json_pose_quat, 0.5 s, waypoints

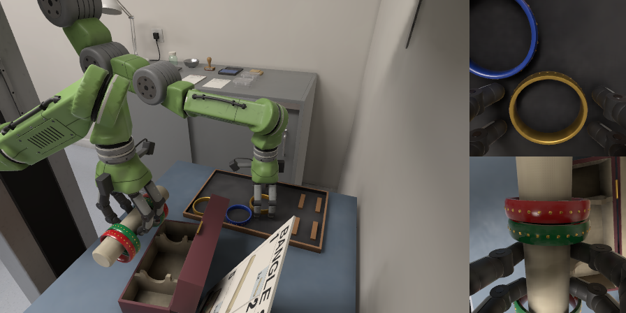R 441 -120 141, 0 0 -100, 100 2 0, 32, tips 18 -24 146, 18 24 145, -18 24 145, -18 -24 146. L 630 152 19, 0 0 -100, -33 94 0, 77, tips 18 47 147, 18 -47 147, -18 -47 147, -18 46 147. Base. Camera 770 -428 536, -30 79 -53, 94 35 -1
{"right": {"position": [0.441, -0.120, 0.141], "rotation": [0.001, 0.699, 0.715, -0.001], "gripper": 0.032, "thumb": [0.018, -0.024, 0.146], "index": [0.018, 0.024, 0.145], "middle": [-0.018, 0.024, 0.145], "ring": [-0.018, -0.024, 0.146]}, "left": {"position": [0.630, 0.152, 0.019], "rotation": [0.001, 0.167, -0.986, 0.000], "gripper": 0.077, "thumb": [0.018, 0.047, 0.147], "index": [0.018, -0.047, 0.147], "middle": [-0.018, -0.047, 0.147], "ring": [-0.018, 0.046, 0.147]}, "base": [0.000, 0.000, 0.000]}

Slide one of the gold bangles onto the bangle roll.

{"right": {"gripper": 0.018, "thumb": [0.018, 0.005, 0.133], "index": [0.018, -0.019, 0.121], "middle": [-0.018, -0.019, 0.120], "ring": [-0.018, 0.018, 0.124]}, "left": {"position": [0.629, 0.152, 0.018], "rotation": [0.001, 0.167, -0.986, 0.001], "gripper": 0.058, "thumb": [0.018, 0.035, 0.146], "index": [0.018, -0.030, 0.146], "middle": [-0.018, -0.030, 0.146], "ring": [-0.018, 0.030, 0.146]}}
